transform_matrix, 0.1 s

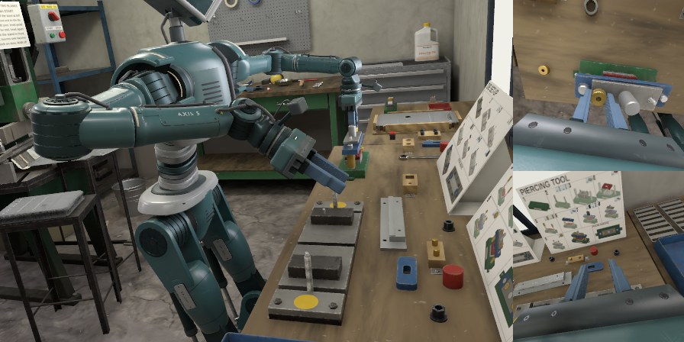R 469 -333 224, 81 1 -59, 1 -100 -1, 38. L 415 449 132, 0 0 -100, -11 -99 0, 26. Base. Camera 579 -1086 502, -32 90 -31, 95 29 -12
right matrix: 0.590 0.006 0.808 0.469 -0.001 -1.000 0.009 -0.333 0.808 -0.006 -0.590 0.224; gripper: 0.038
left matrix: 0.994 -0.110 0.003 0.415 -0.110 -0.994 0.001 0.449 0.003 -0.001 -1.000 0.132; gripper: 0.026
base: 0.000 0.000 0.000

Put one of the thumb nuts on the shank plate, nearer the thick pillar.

right matrix: 0.590 0.006 0.807 0.469 -0.001 -1.000 0.009 -0.333 0.807 -0.006 -0.590 0.223
left matrix: 0.995 -0.101 0.003 0.416 -0.101 -0.995 0.005 0.450 0.002 -0.005 -1.000 0.130; gripper: 0.036
